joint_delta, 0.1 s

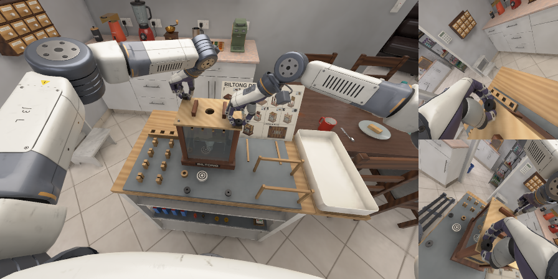R joints 92 37 -89 94 109 -60 -30, 539 -54 312, 0 -1 -100, 12 99 -1, 19, tips 14 30 124, 24 64 125, 6 65 125, -9 40 63, -21 39 56. L joints 101 18 -105 70 70 -98 113, 675 166 310, 0 1 -100, -45 -89 0, 19, tips 16 -30 124, 24 -65 125, 6 -64 125, -10 -40 63, -21 -40 57. Torso joints 863. Base. Head 6 50. Camera 127 7 690, 64 7 -76, 11 -99 0

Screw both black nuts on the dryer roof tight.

R561528421598336598848485t505524491i498486495m500488495r500500498l501500499 L514576497610459624348485t502476491i498513496m500511495r500500498l500500498 T502 B500500500
